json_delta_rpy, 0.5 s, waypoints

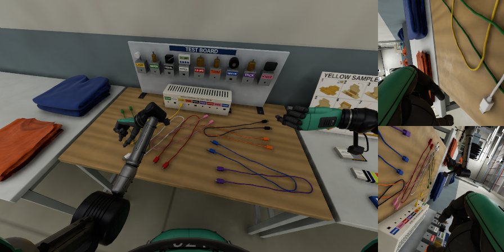R 484 -360 230, 88 30 -38, -34 94 -6, 25, tips 15 19 125, 15 75 126, 6 43 74, -10 40 66, -21 39 59. L 466 287 95, -54 52 -67, -72 -69 4, 15, tips 15 -25 124, 15 -67 125, 6 -44 74, -10 -40 66, -21 -39 60. Base. Head 0 43. Camera 109 0 569, 69 0 -73, 0 -100 0

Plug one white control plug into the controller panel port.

{"right": {"position": {"x": -0.1, "y": 0.5, "z": 0.0}, "thumb": {"thumb_x": 0.0, "thumb_y": -0.1, "thumb_z": 0.0}, "index": {"index_x": 0.1, "index_y": 0.0, "index_z": -0.4}, "middle": {"middle_x": -0.1, "middle_y": 0.1, "middle_z": -0.6}, "ring": {"ring_x": 0.0, "ring_y": 0.0, "ring_z": 0.1}, "little": {"little_x": 0.2, "little_y": 0.0, "little_z": 0.1}}, "left": {"position": {"x": -1.0, "y": -2.4, "z": -46.3}, "rotation": {"roll": -1.0, "pitch": 0.3, "yaw": 2.5}, "grip": 0.15, "thumb": {"thumb_x": -0.2, "thumb_y": -0.7, "thumb_z": -0.5}, "index": {"index_x": -0.8, "index_y": -0.5, "index_z": -0.1}, "middle": {"middle_x": -0.1, "middle_y": 0.1, "middle_z": -0.7}, "ring": {"ring_x": -0.2, "ring_y": 0.1, "ring_z": 0.1}, "little": {"little_x": 0.4, "little_y": 0.0, "little_z": -0.7}}, "base": {"forward": 0.1, "left": 0.2, "turn_left": 0.0}}
